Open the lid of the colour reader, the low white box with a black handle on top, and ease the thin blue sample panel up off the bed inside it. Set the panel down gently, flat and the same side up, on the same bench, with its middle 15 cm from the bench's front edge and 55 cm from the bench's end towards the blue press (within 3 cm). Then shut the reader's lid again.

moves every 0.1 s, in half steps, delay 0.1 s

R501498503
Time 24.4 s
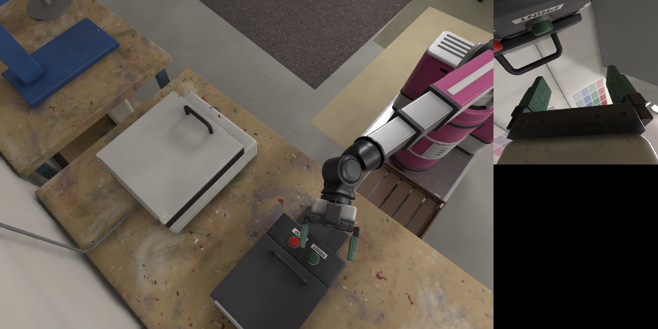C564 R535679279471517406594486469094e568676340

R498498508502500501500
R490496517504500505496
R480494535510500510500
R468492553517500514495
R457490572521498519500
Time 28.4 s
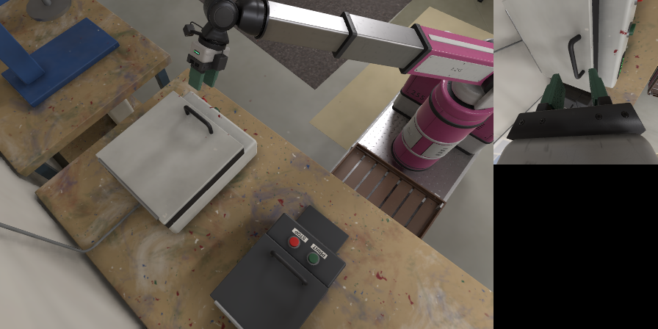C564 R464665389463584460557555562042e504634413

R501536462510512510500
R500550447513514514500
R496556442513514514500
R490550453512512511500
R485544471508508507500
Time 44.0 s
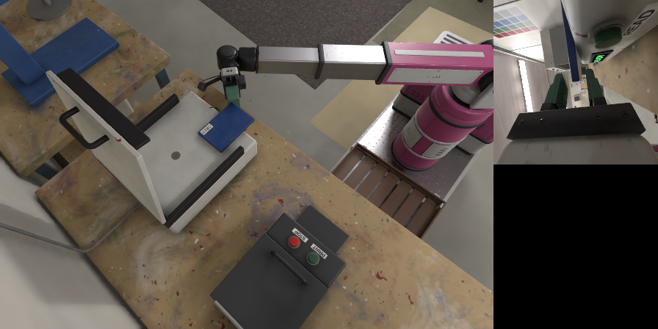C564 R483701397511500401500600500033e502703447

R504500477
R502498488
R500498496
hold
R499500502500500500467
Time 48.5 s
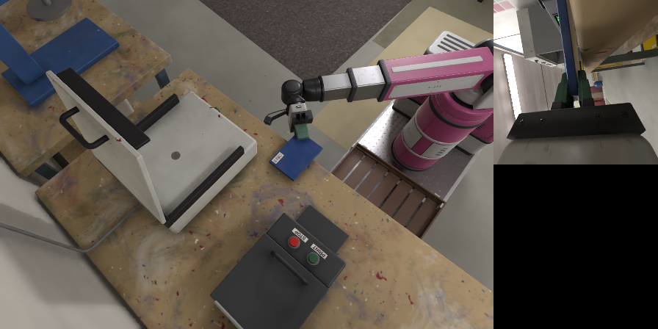C564 R538723376511500401500600500012e557722427

R499504502500500500519
hold
R501500503
hold
hold
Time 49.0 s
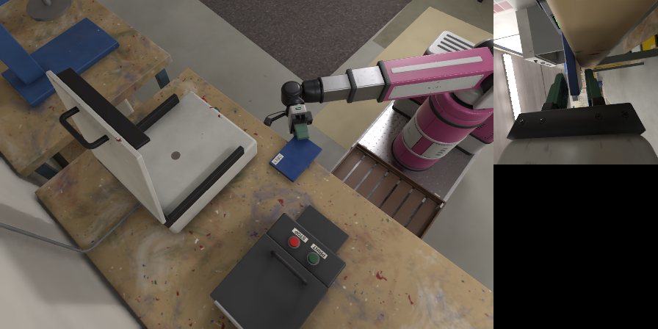C564 R538724376511500401500600500031e557723427

hold
R496498511500502500500
R490498522
R484498537502504501500
R479496545504506500504
R481490546512506500500
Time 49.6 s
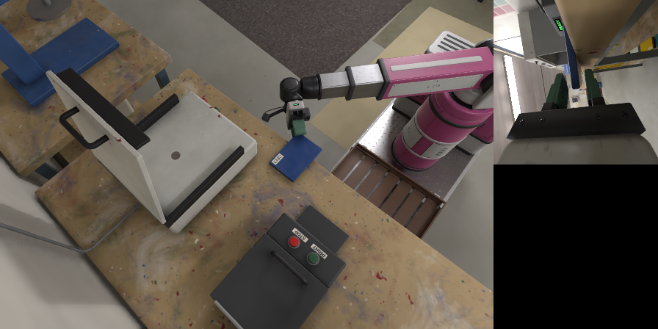C564 R535724381509501400499600501031e555723431

R483484538518504501509
R488476525527504501500
R495472513531502502505
R499470506534502501500
R501470503537502500505
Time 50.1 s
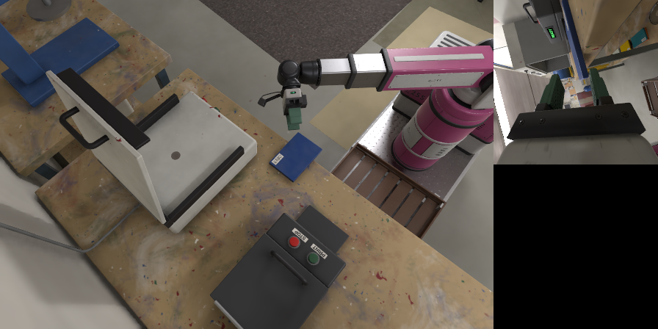C564 R532718387506523403498597523045e554711437

R503472499537504500500
R505476496535506499505
R508482491531512497500
R510486487531516497505
R511488485531516497500
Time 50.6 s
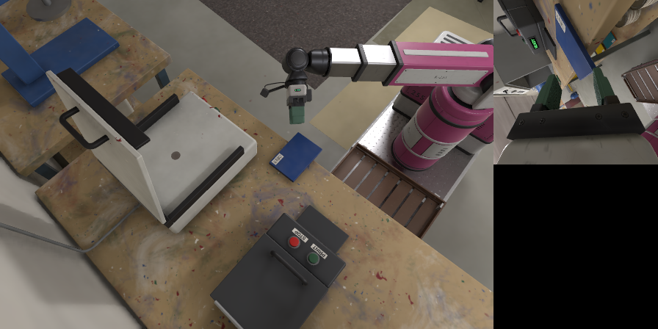C564 R533712386500552415502585552060e556693431

R511488485531516497505
R511488485532518495500
R511486485532518495504
R511488485530520496500
R512492486525522496500
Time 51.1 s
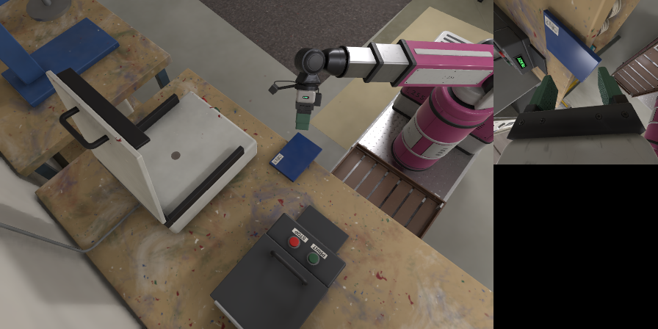C564 R536709381490575435514566574069e564680419

R512498486521526496500
R510502487516528495500
R508504486512532495500
R508508486510534494500
R507508488508536493500
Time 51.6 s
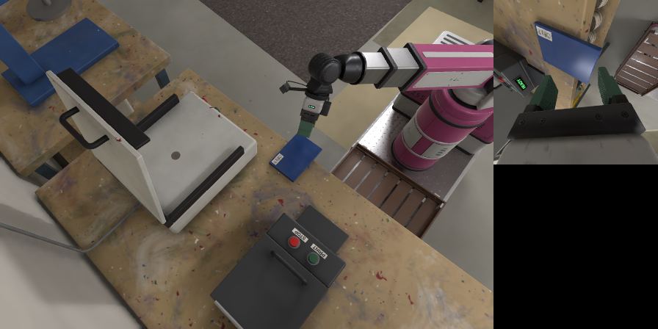C564 R539710377478585452536552577069e571675408

R507508488507534495500
R508508491507532495500
R507506492507526495500
R505504496506520497500
R504502498503512499500
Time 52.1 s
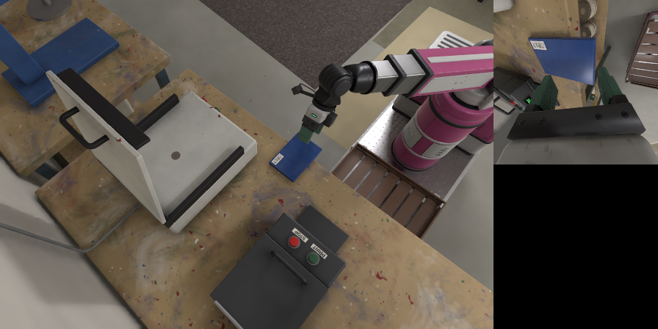C564 R540712374471590466559545567069e577676399

hold
hold
R499500502500500500500
hold
hold
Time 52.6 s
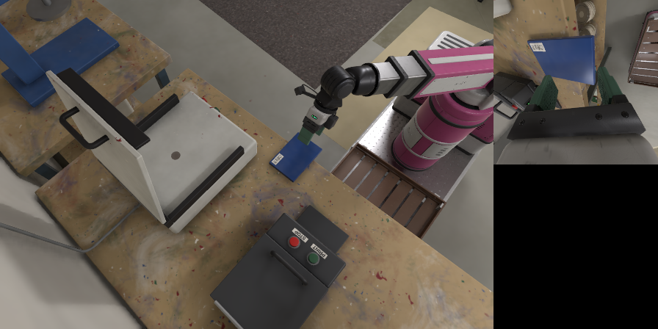C564 R541712373470590468562544565069e578676397

R501506503
R499514502
R497528501
R495534497
R489528491
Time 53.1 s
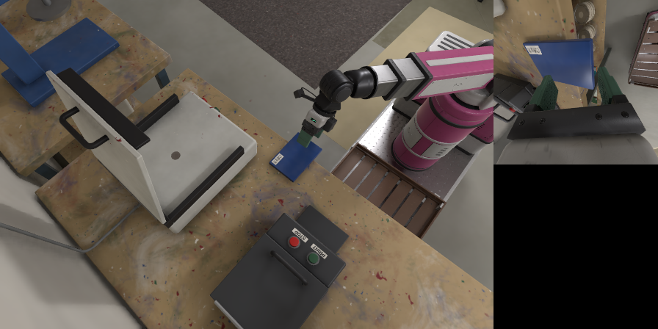C564 R540717373470590468562544565069e578678397

R480516482
R468506471
R458500460497500501500
R451498453
R446498449496500502500
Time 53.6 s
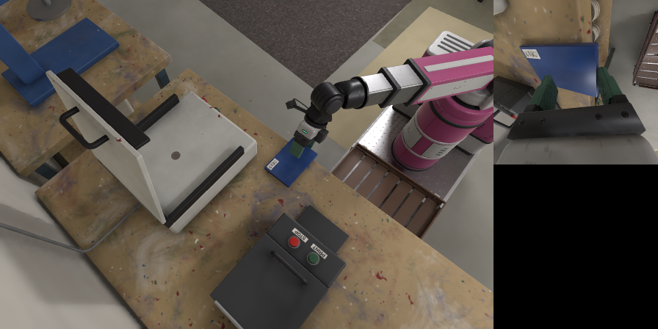C564 R533720365469590468562545565069e571682391

R446498449
R451498453498500503500
R458498460
R466498467
R475498479
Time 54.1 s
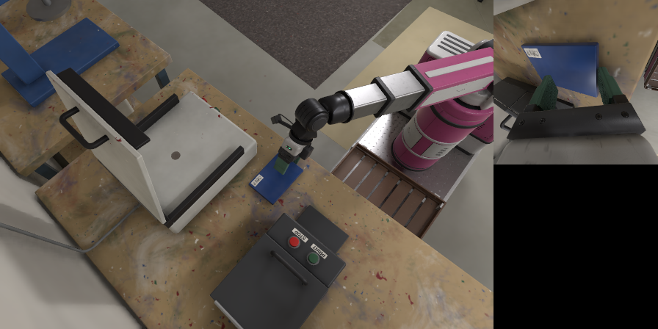C564 R521720352468588466561547564069e559682380

R485498489
R495498497
hold
hold
R502488504
R502472505
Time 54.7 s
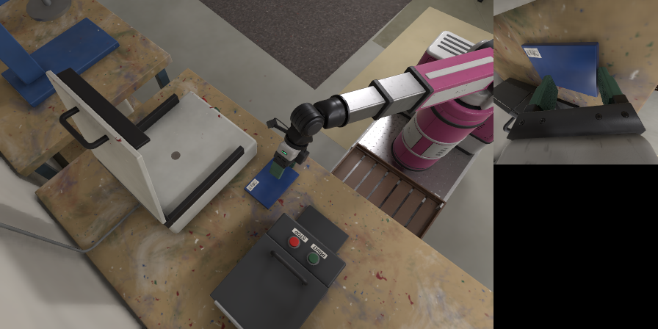C564 R518720349468588466561547564069e556682376

R497452510
R487434511500500500495
R470420508503500499500
R452414507504502498490
R435412505504502498500
